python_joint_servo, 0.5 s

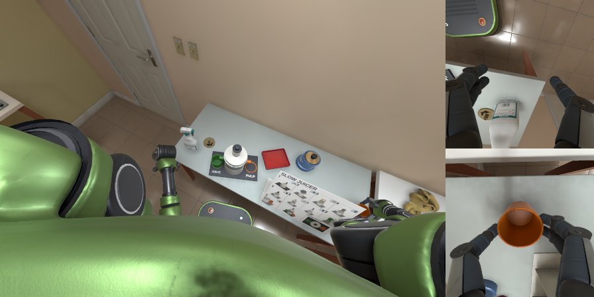R joints 71 28 48 40 -60 104, 321 -738 64, 0 0 -100, -98 19 0, 63, tips 0 -40 145, 12 39 147, -12 40 147. L joints 25 -20 115 -34 -73 -120, 319 397 126, 0 0 -100, 15 99 0, 103, tips 0 60 146, 12 -60 147, -12 -60 147. Torso joints 667. Base. Camera 92 12 964, 43 10 -90, 22 -97 0
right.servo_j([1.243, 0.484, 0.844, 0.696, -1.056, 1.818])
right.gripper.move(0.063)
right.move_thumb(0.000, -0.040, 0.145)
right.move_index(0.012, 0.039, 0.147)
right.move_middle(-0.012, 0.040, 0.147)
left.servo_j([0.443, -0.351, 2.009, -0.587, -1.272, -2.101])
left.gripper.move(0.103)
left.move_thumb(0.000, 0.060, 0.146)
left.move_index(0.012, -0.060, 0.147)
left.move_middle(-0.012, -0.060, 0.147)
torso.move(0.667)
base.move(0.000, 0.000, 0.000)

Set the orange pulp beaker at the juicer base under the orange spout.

right.servo_j([1.242, 0.449, 0.975, 0.670, -1.133, 1.884])
right.gripper.move(0.047)
right.move_thumb(0.000, -0.028, 0.144)
right.move_index(0.012, 0.029, 0.146)
right.move_middle(-0.012, 0.030, 0.146)
left.servo_j([0.444, -0.351, 2.009, -0.586, -1.272, -2.102])
left.gripper.move(0.104)
left.move_thumb(0.000, 0.061, 0.145)
